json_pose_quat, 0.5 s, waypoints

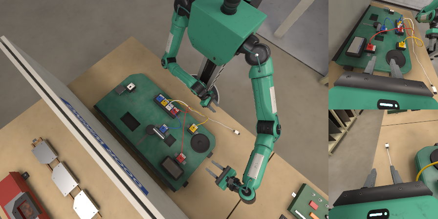R 276 279 120, -18 79 -59, 98 22 0, 42. L 610 481 210, 1 -83 -56, -100 -2 1, 42. Base. Camera 788 293 1145, -23 -24 -94, -71 71 0
{"right": {"position": [0.276, 0.279, 0.120], "rotation": [0.352, -0.556, -0.698, -0.283], "gripper": 0.042}, "left": {"position": [0.610, 0.481, 0.210], "rotation": [0.331, 0.634, -0.617, 0.329], "gripper": 0.042}, "base": [0.000, 0.000, 0.000]}

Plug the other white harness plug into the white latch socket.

{"right": {"position": [0.275, 0.279, 0.120]}, "left": {"rotation": [0.330, 0.634, -0.617, 0.329]}, "base": [-0.001, 0.073, 0.000]}
